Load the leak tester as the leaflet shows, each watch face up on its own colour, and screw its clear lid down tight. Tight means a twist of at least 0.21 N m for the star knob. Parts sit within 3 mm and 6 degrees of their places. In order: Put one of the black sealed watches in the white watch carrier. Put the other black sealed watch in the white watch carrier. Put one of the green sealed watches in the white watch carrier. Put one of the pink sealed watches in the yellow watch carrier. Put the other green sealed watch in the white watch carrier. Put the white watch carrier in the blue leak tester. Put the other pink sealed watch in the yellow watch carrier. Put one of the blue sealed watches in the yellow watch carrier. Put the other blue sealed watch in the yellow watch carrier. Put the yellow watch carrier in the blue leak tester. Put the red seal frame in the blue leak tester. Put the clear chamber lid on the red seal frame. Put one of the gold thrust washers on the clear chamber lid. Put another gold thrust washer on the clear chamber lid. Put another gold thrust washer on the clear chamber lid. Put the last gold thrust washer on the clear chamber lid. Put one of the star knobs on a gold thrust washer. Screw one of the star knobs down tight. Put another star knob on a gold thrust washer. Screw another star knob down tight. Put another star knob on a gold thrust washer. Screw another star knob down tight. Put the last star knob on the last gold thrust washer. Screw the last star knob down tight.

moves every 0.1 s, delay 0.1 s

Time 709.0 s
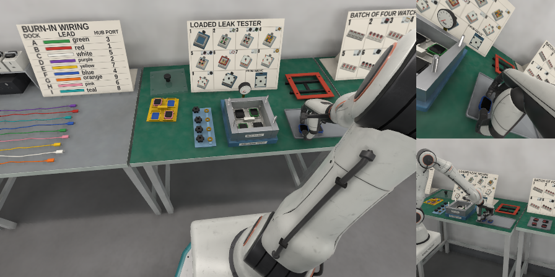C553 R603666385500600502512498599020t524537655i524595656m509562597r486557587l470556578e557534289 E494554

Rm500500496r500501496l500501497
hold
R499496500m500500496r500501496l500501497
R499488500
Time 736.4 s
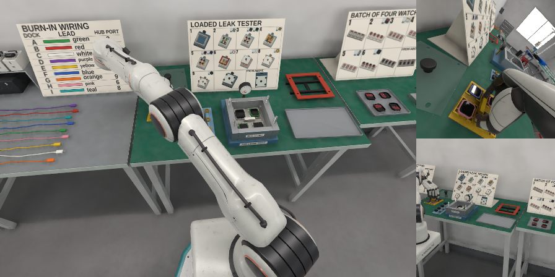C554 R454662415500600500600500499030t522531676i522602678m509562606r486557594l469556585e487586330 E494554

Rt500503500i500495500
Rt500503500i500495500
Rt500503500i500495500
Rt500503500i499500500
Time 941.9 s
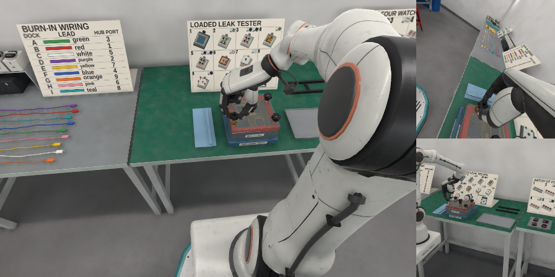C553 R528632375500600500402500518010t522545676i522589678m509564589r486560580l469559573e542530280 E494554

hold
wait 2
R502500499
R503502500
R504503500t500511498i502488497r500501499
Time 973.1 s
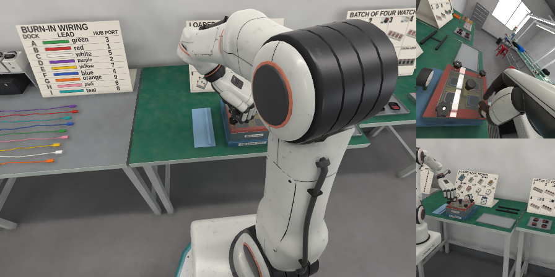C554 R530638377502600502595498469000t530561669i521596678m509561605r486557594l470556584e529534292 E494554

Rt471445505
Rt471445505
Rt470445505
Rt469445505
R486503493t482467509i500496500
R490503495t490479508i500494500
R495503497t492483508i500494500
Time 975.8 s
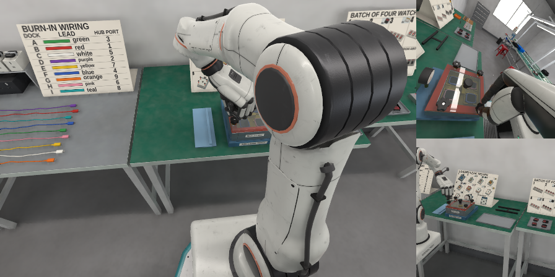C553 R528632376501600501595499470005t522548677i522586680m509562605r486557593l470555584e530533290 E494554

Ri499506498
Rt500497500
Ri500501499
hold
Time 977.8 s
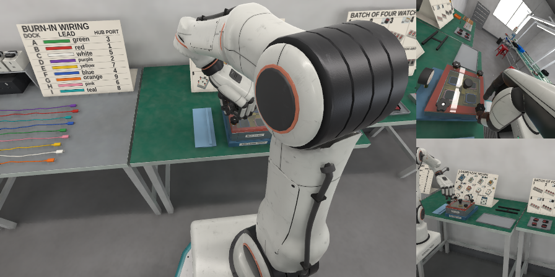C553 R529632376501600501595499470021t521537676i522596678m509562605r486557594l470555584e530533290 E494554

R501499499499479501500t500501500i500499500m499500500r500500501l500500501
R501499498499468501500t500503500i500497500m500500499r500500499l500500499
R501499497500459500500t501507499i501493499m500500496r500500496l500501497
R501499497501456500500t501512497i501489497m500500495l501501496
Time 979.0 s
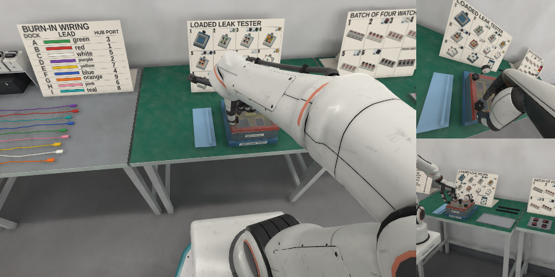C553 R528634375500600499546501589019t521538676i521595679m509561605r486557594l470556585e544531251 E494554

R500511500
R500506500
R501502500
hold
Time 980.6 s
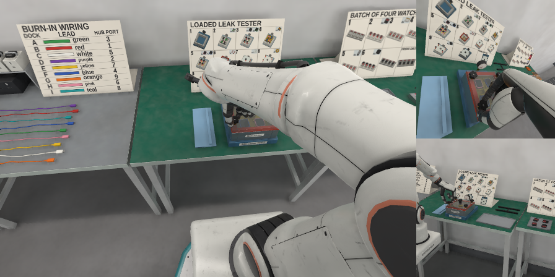C553 R528638376500600501565500576012t520541676i522588678m509562605r486557593l470556584e543530259 E494554

R501499500500516499500m500500495r500500496l501501496
R500499499499516499500t510528491m500500495r500500496l501501497
R500499499499516500500m500500496r499501496l500501497
R501499499500516500500t513529491m500500496r499501496l500501497
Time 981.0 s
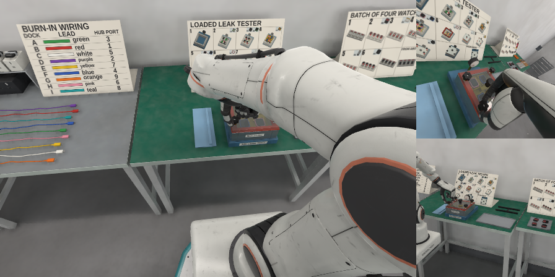C553 R528638376500600501581499559011t514542676i523587677m509562598r486557587l470557578e540529266 E494554

R500499499500513500500t514529491m500500496r500501496l500501497
R499499501499508500500i504475491m500500496r500501496l500501497
R498499503499506500500m500501496l500501497
R498499504500505500500t513528491r499502498
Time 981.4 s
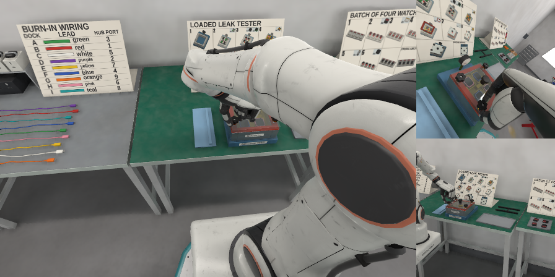C553 R528638375500600500590500543010t516543676i522587677m509562593r486558582l469558575e538529271 E494554

R498499504501505500500
R499499505501506501500m500502499r500502499
R499498506500509501500t507526492i504475491r500502499
R499498507500514500500
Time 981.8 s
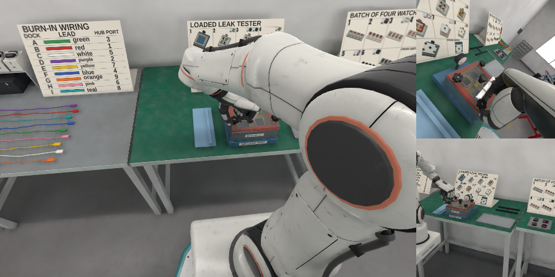C553 R528639374500600500594500534008t516545675i522586677m509563590r486560580l469559573e537530274 E494554

R498498506501520500500
R498498506501524500500
R499498505500527500500t514525493
R499498504500528500500
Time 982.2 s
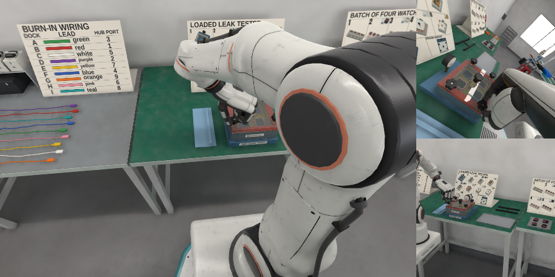C553 R528639375500600500600500506008t509546674i522585677m509564589r486561580l469559573e533531282 E494554

R499498504500528501500t520525493i504476491
R498498504500526501500t523524493i504476491
R500500499500492500500
hold
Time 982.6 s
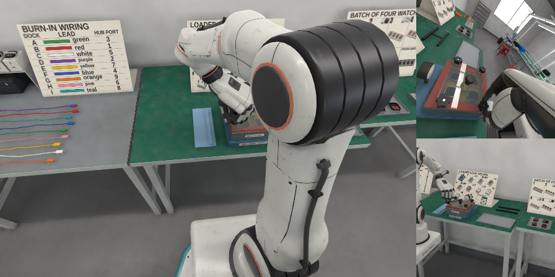C553 R528638376501600501594500466009t511546675i522587678m509564589r486561580l469559573e529534293 E494554

R501500497500492500500
hold
hold
Rt506516496i502484495
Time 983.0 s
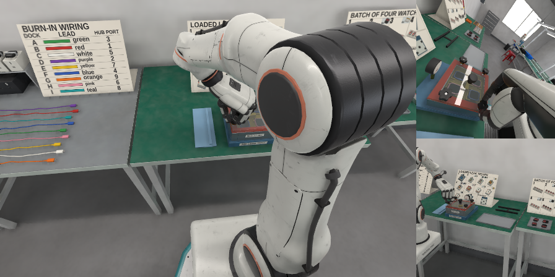C553 R528638375501600501598499483010t517544676i523587678m509564589r486561580l469559573e531532288 E494554

Rt501503499i500497499
Rt500499500i500501500
Rt501499500i500501500
Rt501499500i500502500
Rt501498500i500502500
Rt502496500i499505500m500498504r500498503l501498503
Rt503496501i499505500m500499505r500496505l501496504
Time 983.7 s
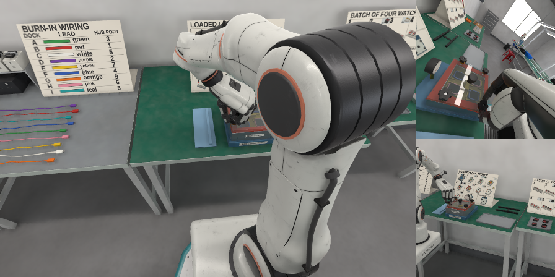C553 R528639375501600500598499482015t517541676i523590678m509564589r486561580l469559573e531532288 E494554

Rt503498501m500498510r500497509l501498508
Rm499500507l500500505
Rm499501506l500500503
Rt501500500m500500503r500500503l500500502
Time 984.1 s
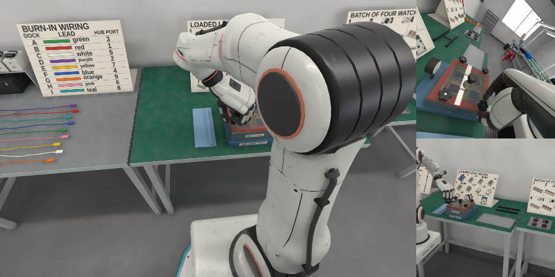C553 R528639375501600500598499482020t520537677i522595678m509562599r486557589l469556580e531532288 E494554

Rm500500503r500500503l500500502
Rm500500503r500500503l501500502
Rm500500503r500500503l501500502
Rm500500503
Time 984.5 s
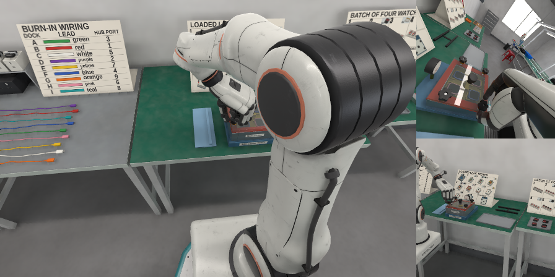C553 R528639375501600500598499482020t521538677i522596678m509562603r486557593l470556583e531532288 E494554

Rl500499502
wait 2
R500498500t500505500i499496500
R500498500500501500500i499495500
R500498500500504500500t500505500i500495500
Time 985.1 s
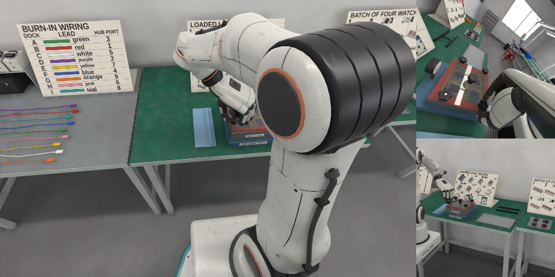C553 R528638375501600500598499482017t521540677i521594678m509562605r486557594l469555585e531532288 E494554

R500499500500508500500t501500500i501494500
R501500500500510500500i501494500
R501500500500511500500t501507498i501494498r500500499l501501499
R500500499500511500500t502520495i502485495m500500496r500500496l501501497
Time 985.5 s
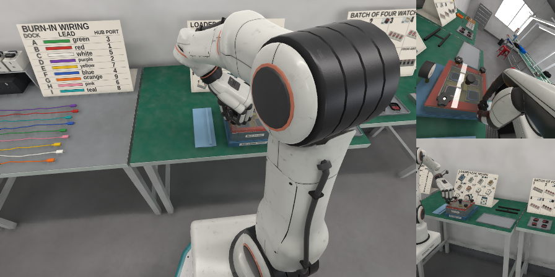C553 R528638375501600500595499470015t521539677i522590679m509562605r486557594l469555585e530533291 E494554

R500500500500510500500t503530491i504476491l501501496
R500499499500510500500t504531490i504473490m500500495r500500496l501501496
R501499499500510501500i504472490m500500495r500500496l501501496
R501499499500510501500t507530491r500500496
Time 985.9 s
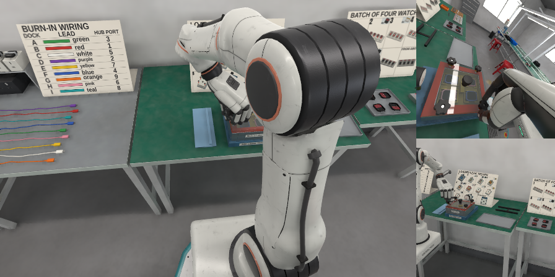C554 R528638375501600501590499456012t518543676i523589678m509562600r486557589l470557580e529535295 E494554

R500499498500510500500m500500496r500501496l500501497
R500499498500507500500t509530490i504473490m500500496r500501496l500501497
hold
Rt511530490m500500496r499501496l500501497
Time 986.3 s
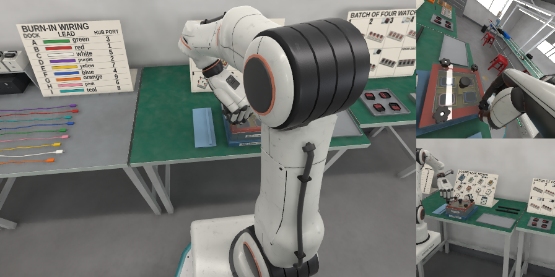C554 R528638376501600500584499446012t516542676i523589678m509563595r486558584l470558576e528536298 E494554

Rm500500496l500501497
hold
Rt512530490m500501497r500502498
hold
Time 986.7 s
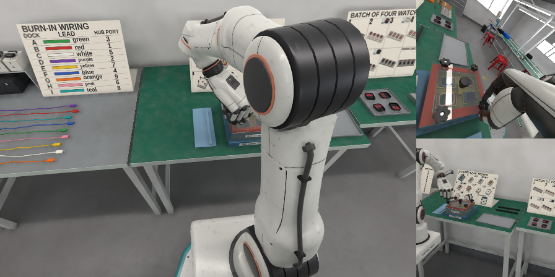C554 R528638376501600500584499446012t517543676i524589678m509563590r486559581l469559573e528536298 E494554

hold
R500499498500505500500
R500499499500510500500
R500499499500511500500t513530490r499501499
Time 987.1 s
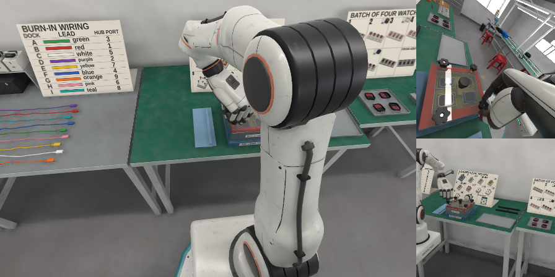C553 R528638376501600500582499443013t518542676i524589678m509564589r486560580l469559573e528536299 E494554

R499499497500510501500t506528491
R499499497500507501500t503524492
hold
R498499497
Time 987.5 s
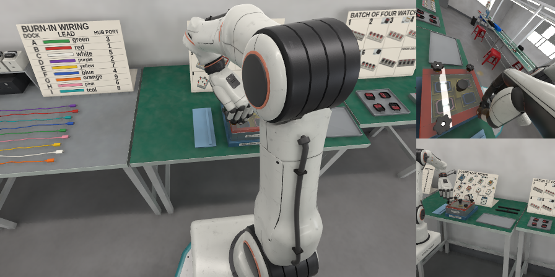C554 R528638376501600501575500434009t524546676i524589678m509564589r485561580l469559573e528537301 E494554

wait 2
R498499497500505500500
R498499497500510500500
R498499497500511501500
R498499497500511501500
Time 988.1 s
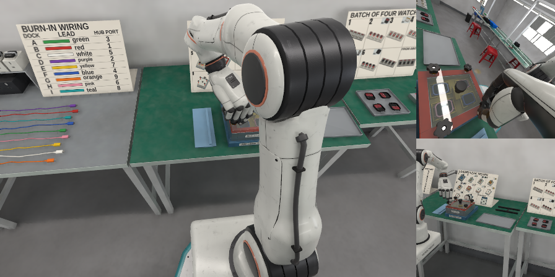C554 R529638376502600501569500428009t523546676i524589678m509564589r485561580l469559573e528538302 E494554

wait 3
Rt508526491i502473490
hold
hold
R500499499500500500500
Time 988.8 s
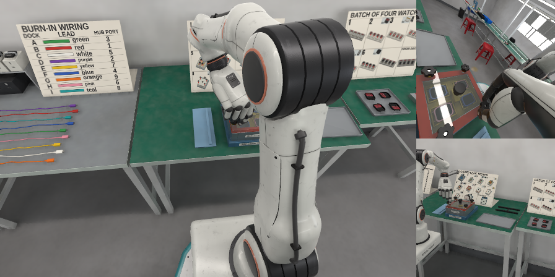C554 R529638376501600501565500424009t521546676i523589678m509564589r485561580l469559573e529538304 E494554

hold
hold
hold
R501499499500500500500
hold
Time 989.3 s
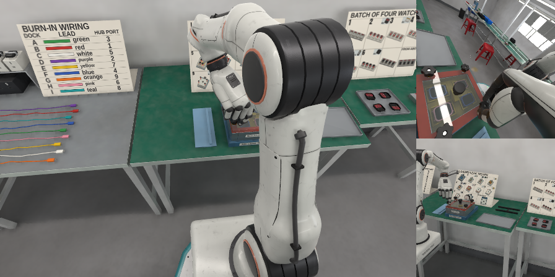C553 R529638376502600501565500424010t522545676i522589678m509564589r485561580l469559573e529538304 E494554

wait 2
Rt504519495i503481494
R499499499500502501500t501505499i501494499
R498499498500503501500t500499500i500501500
Rt500499500
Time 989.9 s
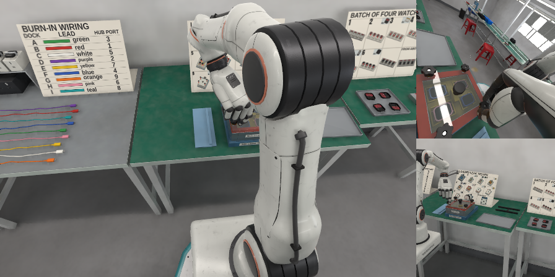C553 R529638376501600501565500424011t522544676i522590678m509564589r485561580l469559573e529538304 E494554

R499500499t500498500i499501500
R500500499500501500500t500498500i500501500
Rt500496500i500503500
Ri500503499
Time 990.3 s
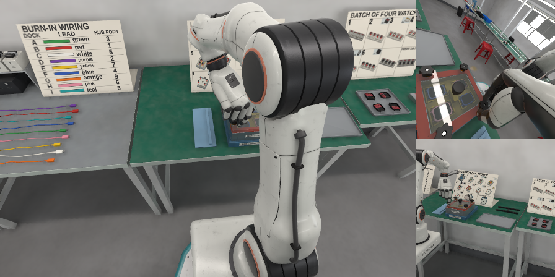C553 R528638375501600501563500423015t522542676i521592678m509564589r485561580l469559573e529538304 E494554

Ri500502500m500500502r500499501l500499501
Rt500499500m500499508r500500505l501497504
Rt499499500m500499508r500498505l501497508
Rm500496507r501496506l500499505
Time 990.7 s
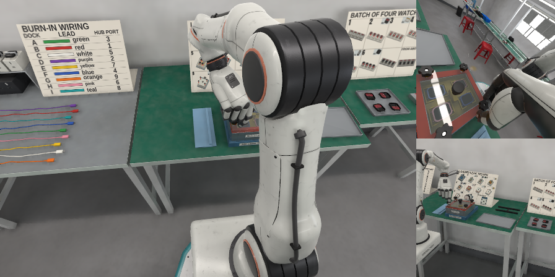C553 R528638375501600501563500422019t522539676i521595678m509563592r485560582l469558574e529538304 E494554

Rm500497506r500498507l500500503
Rm499498505r500499506l501500502
Rr500501505l501500502
Rm500501503r500500503l501500502
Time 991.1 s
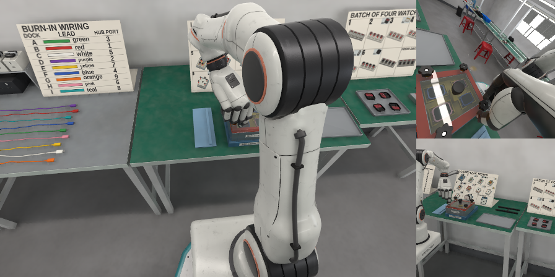C553 R528638375501600501563500422018t521538676i522595678m509559601r486557590l469556580e529538304 E494554

Rm500501502r500500502l500500502
Rm500501502l500500502
Rm500501502l500500502
Rm500502502
Rl501499501
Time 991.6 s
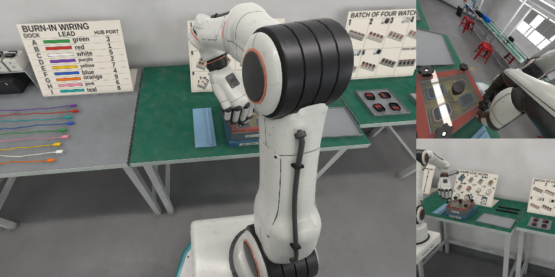C553 R528638375501600501563500422018t521538676i522595678m509561604r486557593l469556584e529538304 E494554

R500499499
hold
R500499499
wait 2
R500491499
R501482499
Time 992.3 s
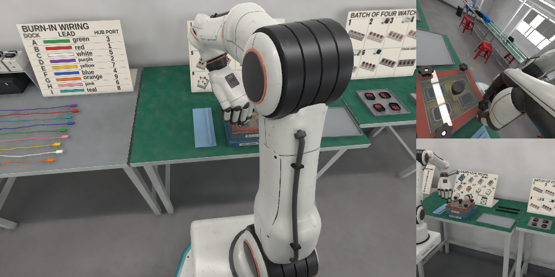C553 R528638375501600501563500422019t521538676i522595678m509562605r486557594l470555584e529538304 E494554

R503472499500498500500
R506467499500495500500
R510469499500487500500
R514476498499480500500
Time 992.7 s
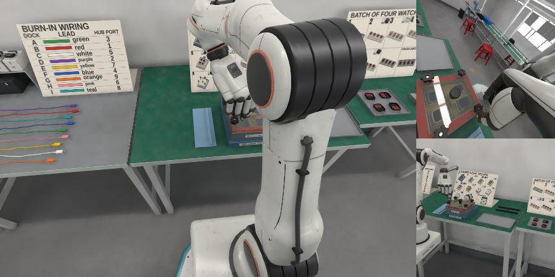C554 R529627375501600501566500425019t521538676i522595678m509562605r486557594l470555584e530536300 E494554

R517481498499476500500
R519483498500474500500
R521485498500473499500
R522487498500473499500
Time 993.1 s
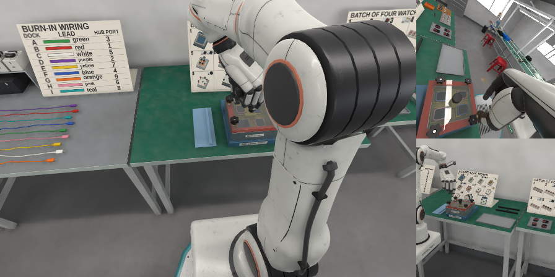C553 R536618375499600500588501452019t521538676i522595678m509562605r486557594l470555584e533532289 E494554

R524489498500473499500
R525490498501473500500
R525491498501473500500
R525492497501473499500
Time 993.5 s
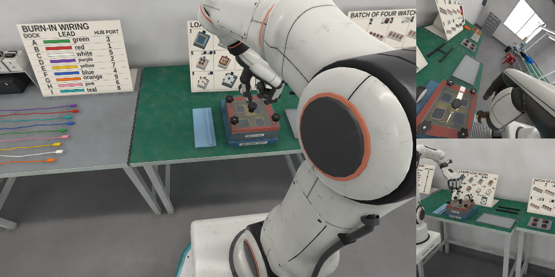C553 R546613375499600500600501491019t521538676i522595678m509562605r486557594l470555584e538530274 E494554

R525494497501474499500
R524495498501474500500
R525496498501474500500
R525497498501473499500
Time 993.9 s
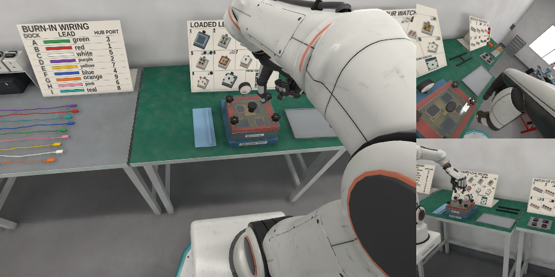C553 R556610374499600500595501531019t521538676i522595678m509562605r486557594l470555584e541530258 E494554

R525499498501473500500
R524499498501474500500
R524500498501475500500
R522500498501476500500
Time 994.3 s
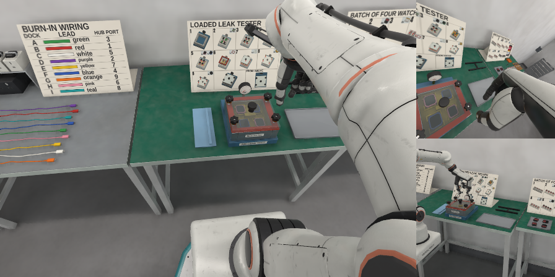C553 R567610374499600499575501566019t521538676i522595678m509562605r486557594l470555584e538532246 E494554

R521501498502477500500
R519501499502479500500
R517502499502481500500
R516503499501481500500
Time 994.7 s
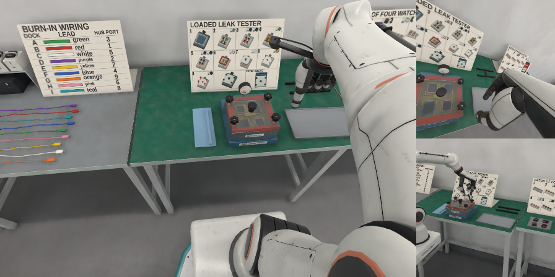C553 R576610373500600499547501588019t521538676i522595678m509562605r486557594l470555584e532532245 E494554

R516504499501481501500
R516504500501481501500
R516504500501480501500
R515506499501481500500
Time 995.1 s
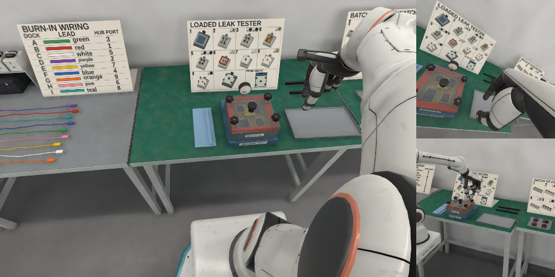C553 R583612373500600499520501598019t521538676i522595678m509562605r486557594l470555584e530531251 E494554

R514508499501484500500
R511509499501487501500
R508510500500492501500
R505509500500497500500
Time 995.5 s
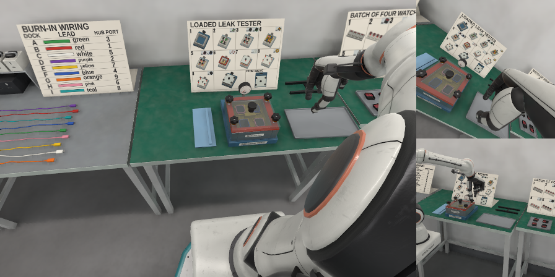C553 R589615372500600500494500600019t521538676i522595678m509562605r486557594l470555584e534530259 E494554

R502505499
hold
hold
hold
